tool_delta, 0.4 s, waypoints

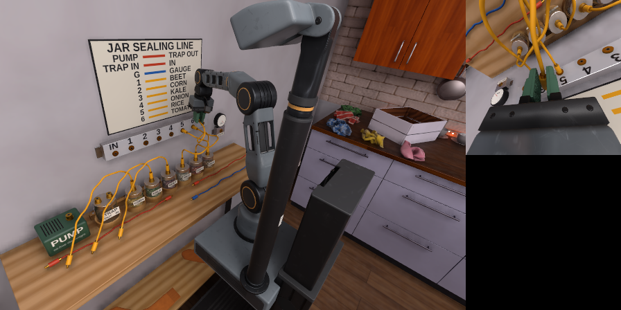R -114 431 977, -14 99 2, -85 -11 -51, 14. Base. Camera 757, 5 53 85, 99 -10 0

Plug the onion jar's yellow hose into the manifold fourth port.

R506566526507497468486 B500500500
